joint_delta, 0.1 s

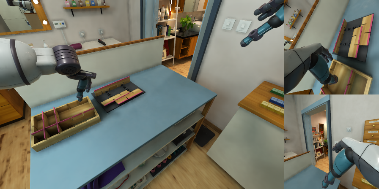R joints 81 53 -12 133 42 -91 77, 680 -279 1328, 62 38 -69, 77 -48 42, 119, tips 21 -14 152, 30 130 154, 6 130 155. L joints 136 67 -114 116 58 -76 59, 692 392 986, -13 25 -96, -98 -16 9, 66, tips 21 -15 153, 30 -101 155, 5 -101 154. Torso joints 434. Base. Camera 223 11 1398, 77 10 -63, 13 -99 0

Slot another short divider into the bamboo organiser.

R504500501499503499500500t500500500i500500500m500500500 L498441507444562462638501t500500500i500499500m500500500 T498 B500500500
